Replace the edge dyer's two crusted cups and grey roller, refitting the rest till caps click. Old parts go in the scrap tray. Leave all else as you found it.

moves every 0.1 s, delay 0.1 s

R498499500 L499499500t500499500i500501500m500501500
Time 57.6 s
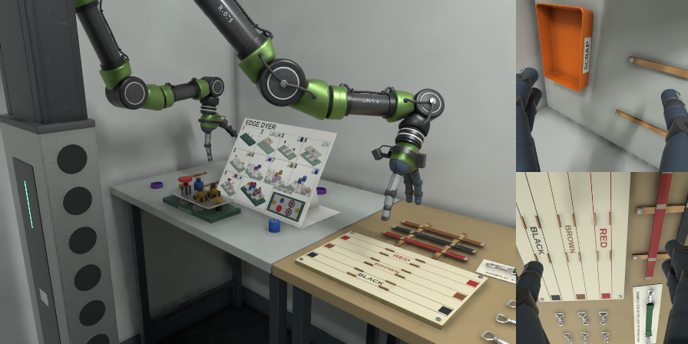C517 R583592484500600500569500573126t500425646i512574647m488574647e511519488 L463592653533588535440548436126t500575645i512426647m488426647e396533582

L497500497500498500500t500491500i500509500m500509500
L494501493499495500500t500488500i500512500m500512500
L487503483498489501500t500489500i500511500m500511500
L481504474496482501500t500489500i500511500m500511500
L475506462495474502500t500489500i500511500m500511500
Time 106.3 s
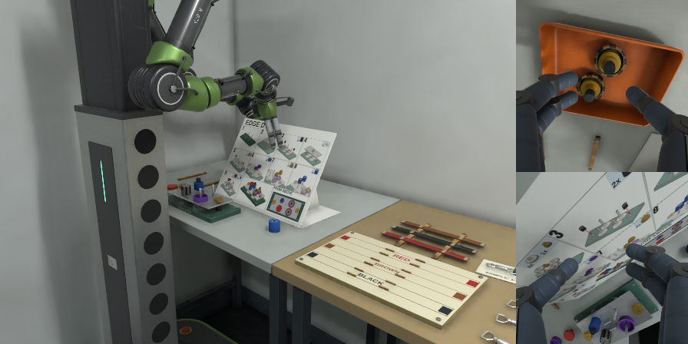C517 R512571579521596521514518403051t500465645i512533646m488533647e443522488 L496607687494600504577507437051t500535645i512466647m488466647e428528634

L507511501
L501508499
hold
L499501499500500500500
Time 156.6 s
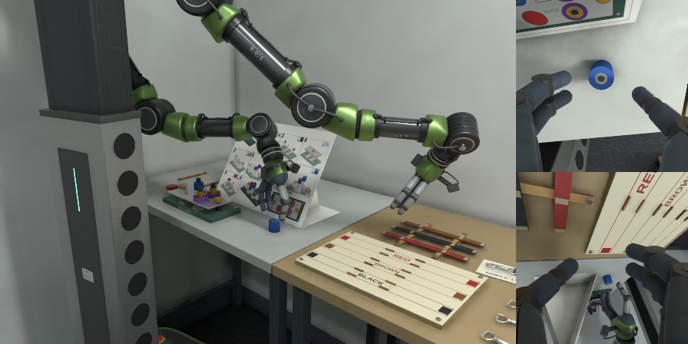C517 R590599506444583503465479409051t500465645i512533646m488533647e532535507 L510612530498600502549503413065t500542646i512460647m488460647e419550570

L499503501t500495500i500505500m500505500
L499508501
L500516501t500495500i500505500m500505500
L500520501t500495500i500505500m500505500
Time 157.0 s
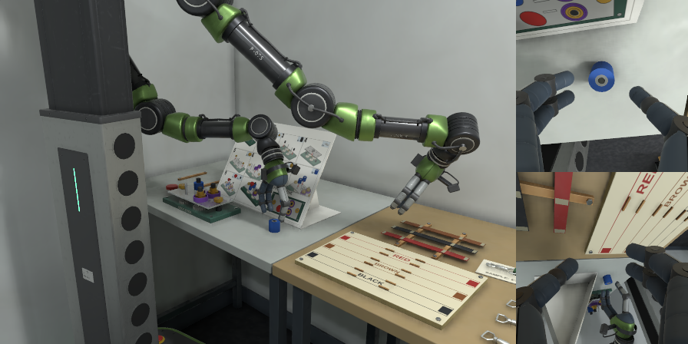C517 R590599506444583503465479409051t500465645i512533646m488533647e532535507 L510614530498600502549503413058t500538646i512463647m488463647e419550570

L500520501t500495500i500505500m500505500
L499516500t500495500i500505500m500505500
L499509500t500495500i500505500m500505500
Lt500495500i500505500m500505500
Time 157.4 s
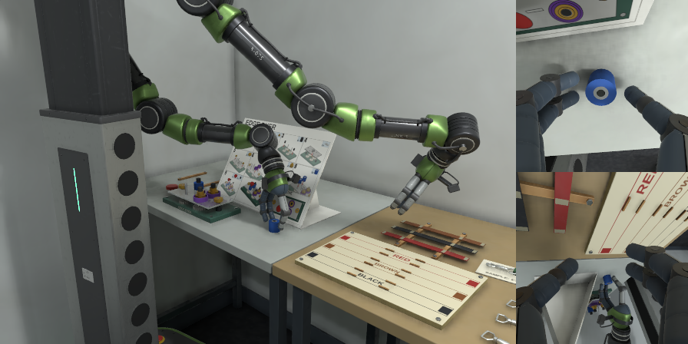C517 R590600506444583503465479409051t500465645i512533646m488533647e532535507 L510620530498600502549503413047t500533646i512468647m488468647e421550569

Lt500495500i500505500m500505500
Lt500495500i500505500m500505500
Lt500495500i500505500m500505500
Lt500495500i500505500m500505500
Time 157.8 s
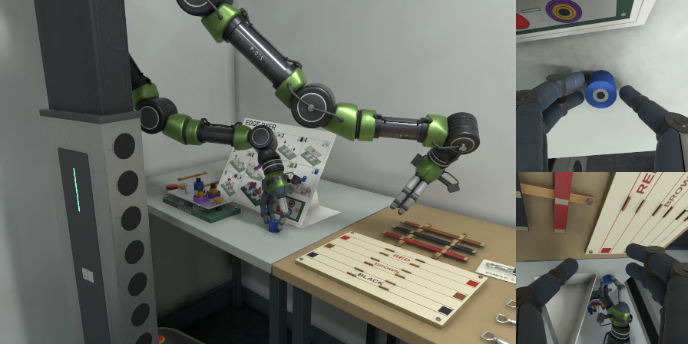C517 R590599506444583503465479409051t500465645i512533646m488533647e532535507 L510621530498600502549503413036t500527646i512474647m488474647e421550569

Lt500495500i500505500m500505500
Lt500495500i500505500m500505500
Lt500495500i500505500m500505500
L498498500t500499500i500505500m500501500
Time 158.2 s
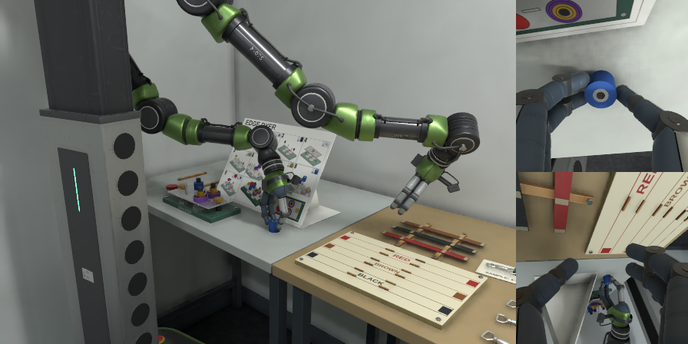C517 R590600506444583503465479409051t500465645i512533646m488533647e532535507 L510621530498600502549503413026t500522646i512479647m488479647e421550569

L498493500t500497499i500502499m500503499
L496486502t500491497i500505498m500506498
L486478511t500487495i500508497m500509497
L472474521t500490497i500507498m500507498
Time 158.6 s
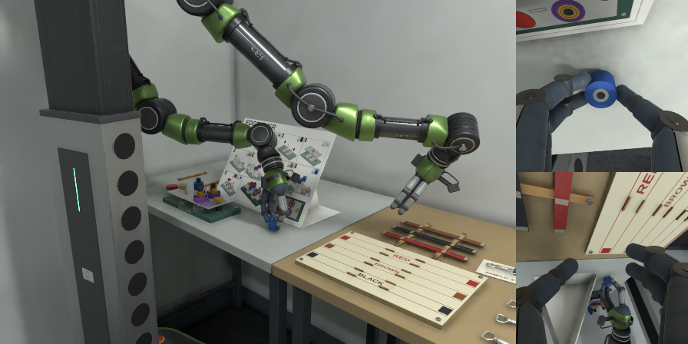C517 R590600506444583503465479409051t500465645i512533646m488533647e532535507 L510618531498600502549503413024t500521646i512480647m488479647e420550570

L457473532t500491497m500508498
L449474539t500490497i500509497m500509497
L444475543t500489496i500510497m500510497
L443476544t500487495m500511496
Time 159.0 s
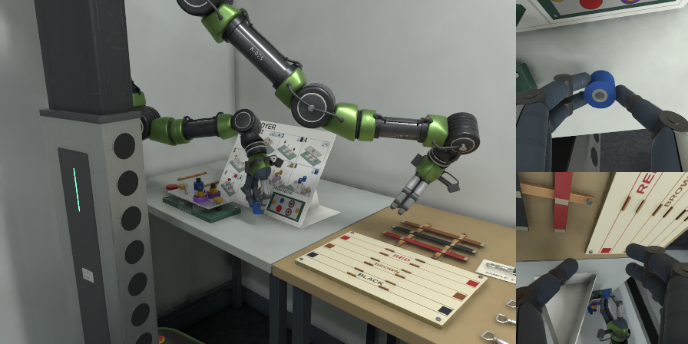C517 R590599506444583503465479409051t500465645i512533646m488533647e532535507 L496610541499600502549502413023t500520645i512480647m488479647e407557575

L442477544
L442478545t500488496i500510497
L441478545
L441479545
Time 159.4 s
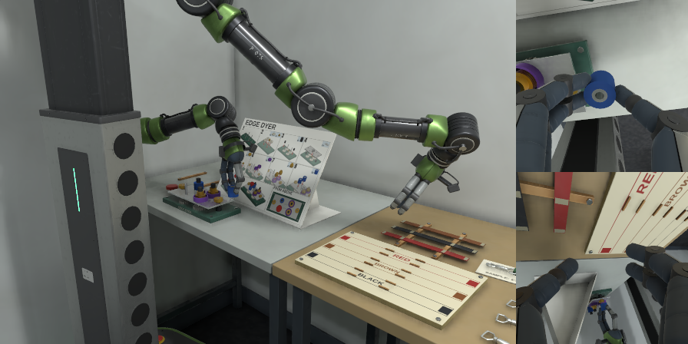C517 R590599506444583503465479409051t500465645i512533646m488533647e532534507 L477602556499600502549502413022t500520645i512480647m488480646e387562582

L440482544501501501500
L438486542
L437490541
L438495538
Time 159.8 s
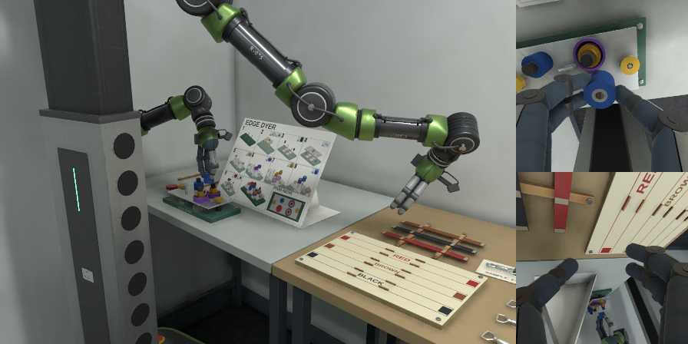C517 R590599506444583503465479409051t500465645i512533646m488533647e532534507 L457596570499600502548502412022t500520645i512480647m488480646e368562584

L447503532
L459509524
L475513514
L488512506
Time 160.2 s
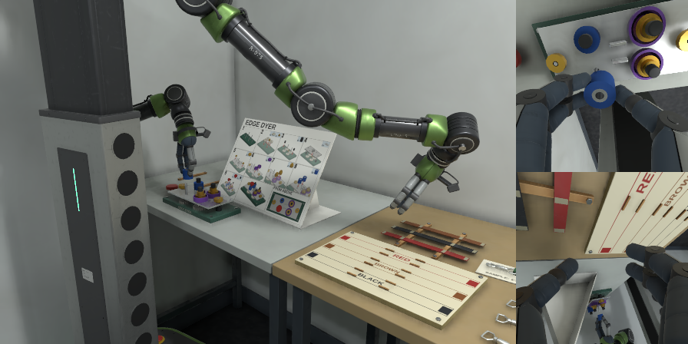C517 R590599506444583503465479409051t500465645i512533646m488533647e532534507 L440597580499600502548503412022t500520645i512480647m488480646e350559579

L496508502
hold
hold
L498500500
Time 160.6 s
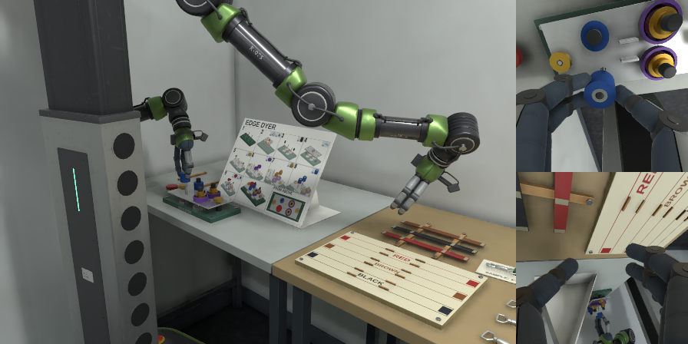C517 R590599506444583503465479409051t500465645i512533646m488533647e533534507 L438599581498600503548503412022t500520645i512480647m488480646e348558578

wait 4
L499500500
hold
hold
L500502499
L501505498
L501510498
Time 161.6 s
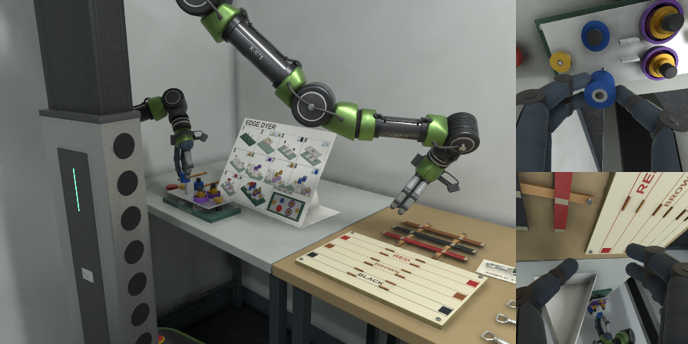C517 R590599506444583503465479409051t500465645i512533646m488533647e532534507 L438600581498600503548503412022t500520645i512480647m488480646e348558578

L499514499
L499520500i500511496
L498524500
L499522500
